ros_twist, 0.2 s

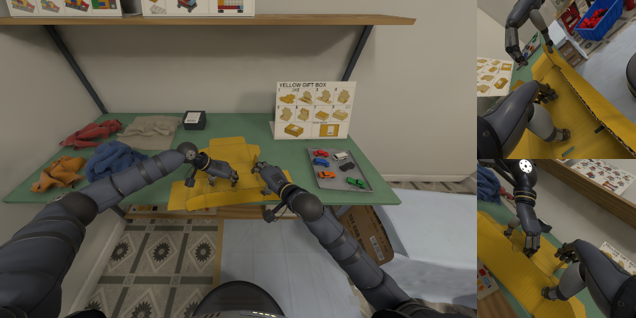R 493 -77 82, 48 26 -84, 74 39 54, 69, tips 18 3 124, 21 87 126, 4 87 125, -12 87 122, -28 89 109. L 523 65 17, 11 -1 -99, -2 100 -1, 71, tips 15 -2 124, 20 -87 125, 4 -89 125, -12 -90 122, -27 -90 109. Base. Head 0 46. Camera 125 0 576, 70 0 -71, 0 -100 0

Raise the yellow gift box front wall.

right_twist: {linear: {x: 0.062, y: -0.125, z: 0.043}, angular: {x: 0.03, y: 0.09, z: 0.04}}
right_gripper: {position: 0.065}
right_thumb: {thumb_x: -0.006, thumb_y: 0.003, thumb_z: 0.004}
right_index: {index_x: 0.000, index_y: 0.000, index_z: 0.000}
right_middle: {middle_x: 0.000, middle_y: 0.000, middle_z: 0.000}
right_ring: {ring_x: 0.000, ring_y: 0.000, ring_z: 0.000}
right_little: {little_x: 0.000, little_y: 0.000, little_z: 0.000}
left_twist: {linear: {x: 0.000, y: 0.000, z: 0.000}, angular: {x: 0.00, y: 0.00, z: 0.00}}
left_gripper: {position: 0.068}
left_thumb: {thumb_x: 0.000, thumb_y: 0.000, thumb_z: 0.000}
left_index: {index_x: 0.000, index_y: 0.000, index_z: 0.000}
left_middle: {middle_x: 0.000, middle_y: 0.000, middle_z: 0.000}
left_ring: {ring_x: 0.000, ring_y: 0.000, ring_z: 0.000}
left_little: {little_x: 0.000, little_y: 0.000, little_z: 0.000}
cmd_vel: {linear: {x: 0.000, y: 0.000}, angular: {z: 0.00}}
head: {pan: 0.00, tilt: 0.00}
